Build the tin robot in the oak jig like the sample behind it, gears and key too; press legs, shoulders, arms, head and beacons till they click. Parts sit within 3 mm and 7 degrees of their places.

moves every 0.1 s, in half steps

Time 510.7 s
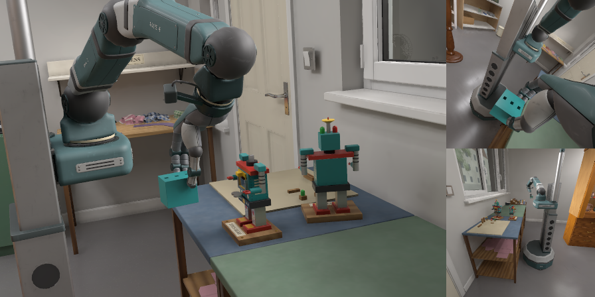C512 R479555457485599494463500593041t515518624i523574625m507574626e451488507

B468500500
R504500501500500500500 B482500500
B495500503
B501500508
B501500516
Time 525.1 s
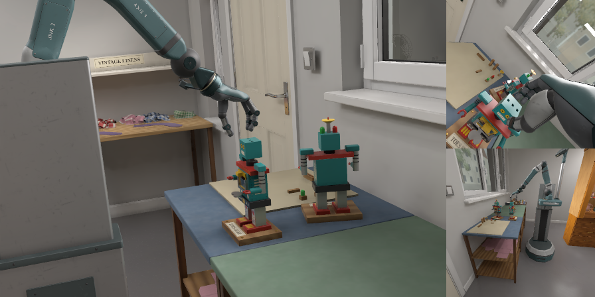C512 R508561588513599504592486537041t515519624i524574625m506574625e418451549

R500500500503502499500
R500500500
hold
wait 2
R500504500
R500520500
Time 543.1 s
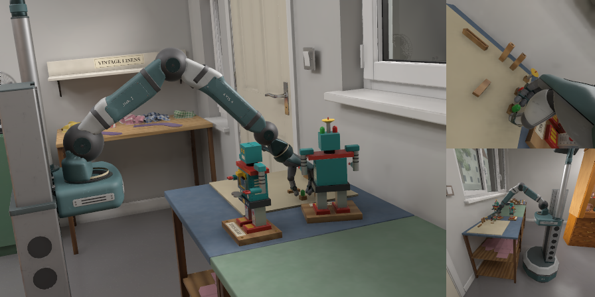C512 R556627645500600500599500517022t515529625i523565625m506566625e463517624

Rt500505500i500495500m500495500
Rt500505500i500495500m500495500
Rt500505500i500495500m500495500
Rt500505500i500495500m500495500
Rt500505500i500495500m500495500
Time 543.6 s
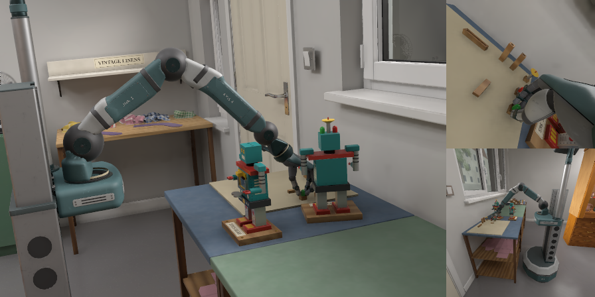C512 R556627645500600500599500517009t515535625i524559626m506559625e463517624

Rt500500499i500500499m500495500
Rt501505498i500498499m500499499
Rt501511496i499495498m500497498
Rt501514496
R500488500t501512496i499494498m500496497
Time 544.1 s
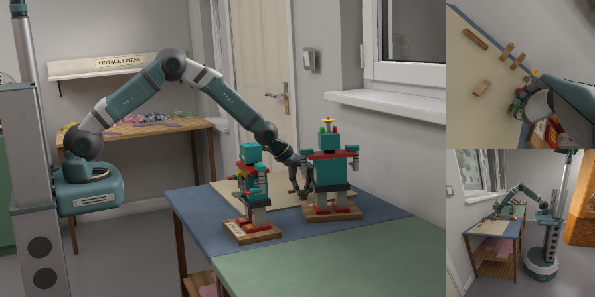C512 R556627645500600500599500517006t515537624i524558625m506558625e463517624

R500464500t501511497m500495498
R500438500t501510497
R498418499
R498406499
R500400500
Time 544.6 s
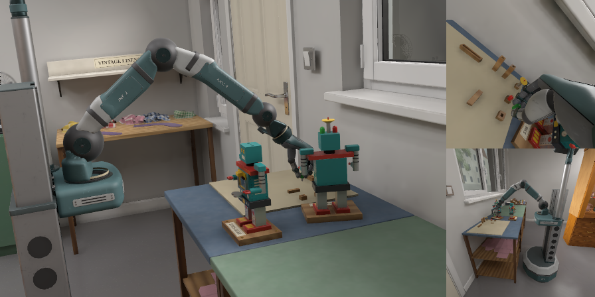C512 R556610644500600500599500517005t515537624i524558625m507558625e456508623

R500398500500500500500
R500398500
R495400494
R489404484500502500500
R476418466500506500500
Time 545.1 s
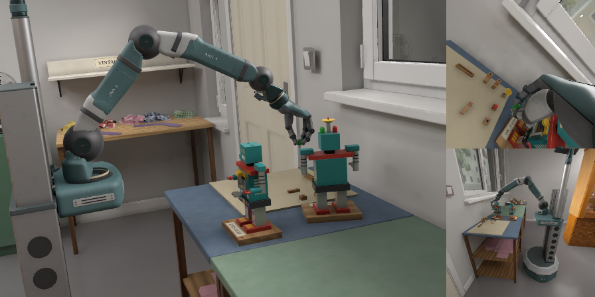C512 R555582643501600500599499516005t515537624i524558625m507558625e445498621

R460438444500510500500
R450458428500512500500
R446472420500514500500t502512496i498493498m499494497
R444480419498514499500t503513495m499493496
R444482416498514499500t503515495i498492497
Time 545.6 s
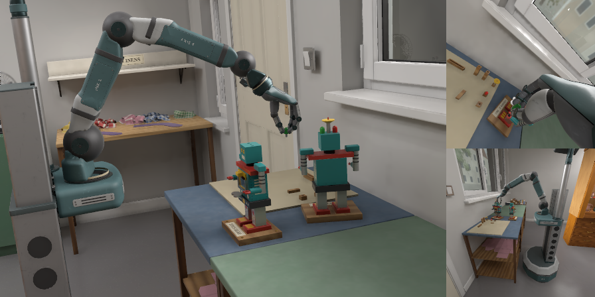C512 R542571625502600500600498505005t515537624i524558626m506557625e429489614

R442480415498516499500
R442480415500518500500i498491497
R443480413500518500500
R443480413498518499500
R445482414498518499500
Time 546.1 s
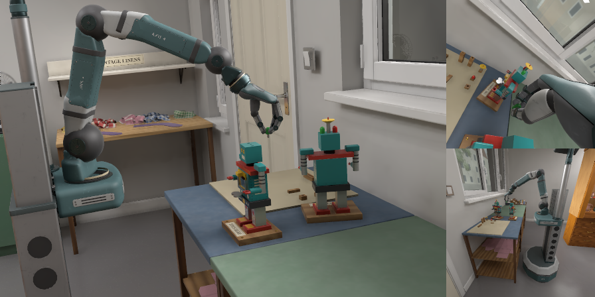C512 R526566602504600500599496489005t515538624i524558626m506557625e413483610

R445482417500520500500
R452484428500518500500
R464488445500512500500
R478492463499508502500
hold
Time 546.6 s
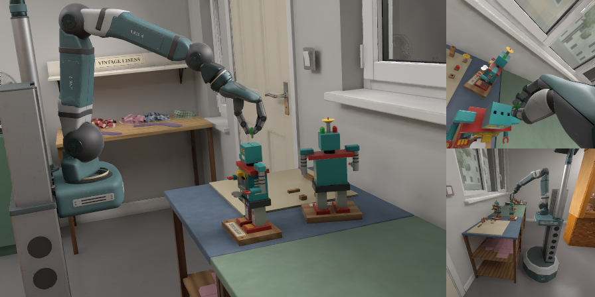C512 R515562587504600499597496476005t515538624i524558626m506557625e403482610

R498500493
hold
hold
hold
R502514501t501514495
R502528501
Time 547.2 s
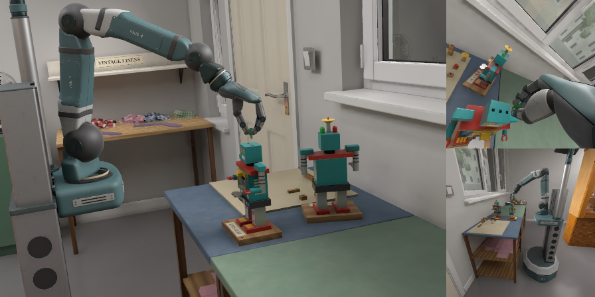C512 R515563586504600499597496475005t515538624i524558626m506557625e403482610

R502524501
R500514500
R499510502
R500508500
hold
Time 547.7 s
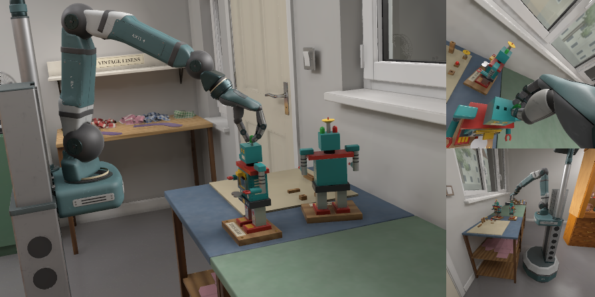C512 R515567586504600499597496475005t515538624i524558626m506557625e405482610

hold
hold
R500508500
R500512500498500499500
R500510500
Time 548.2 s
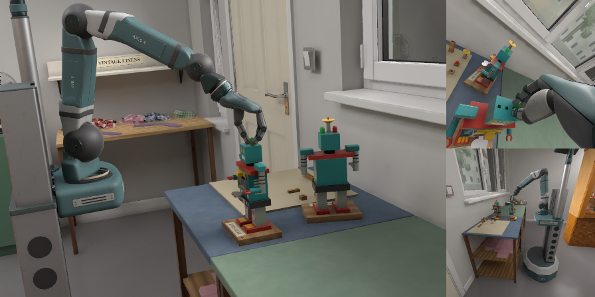C512 R515569586504600499597496476005t515538624i524558626m506557625e405482610

hold
R500500500500500500500
hold
Rt501511496i499493497m500496498
Rt500504499i500498499m500498499
Rt500499500i500501500m500501500
